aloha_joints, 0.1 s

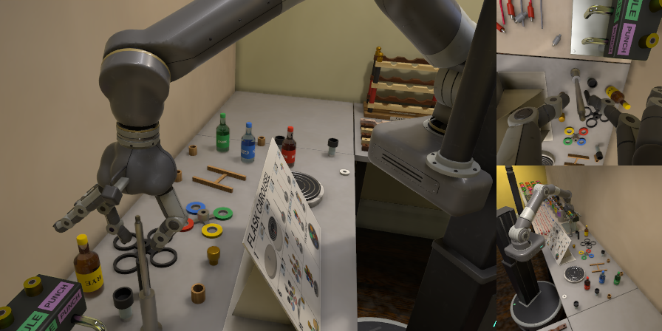R joints -91 48 0 70 -22 68 19, 62 700 247, 5 7 -100, 58 81 8, 34, tips 0 -30 175, 30 123 159, 0 27 178, -30 125 157. Torso joints 840. Base. Camera -480 758 660, 80 -37 -47, -40 -91 3
[-1.588, 0.844, -0.004, 1.215, -0.378, 1.195, 0.327, 0.22, 0.000, -0.030, 0.175, 0.030, 0.123, 0.159, 0.000, 0.027, 0.178, -0.030, 0.125, 0.157, 0.840, 0.000, 0.000, 0.000]

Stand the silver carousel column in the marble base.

[-1.585, 0.873, 0.000, 1.217, -0.370, 1.157, 0.334, 0.23, 0.000, -0.030, 0.175, 0.030, 0.126, 0.156, 0.000, 0.028, 0.178, -0.030, 0.125, 0.157, 0.840, 0.000, 0.000, 0.000]
